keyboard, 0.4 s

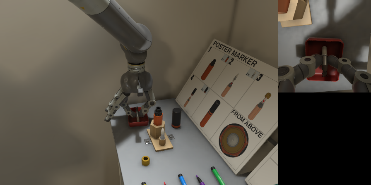R -15 479 685, 0 100 0, -100 0 -9, 8, tips 0 -17 176, 30 111 168, 0 14 178, -30 111 169. Camera 519, -1 50 87, 100 2 0

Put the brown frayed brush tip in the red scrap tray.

> a1 f1 w2 e2 z5 thumb 0 -8 1 index 0 -3 2 middle 0 9 2 ring 0 -2 1
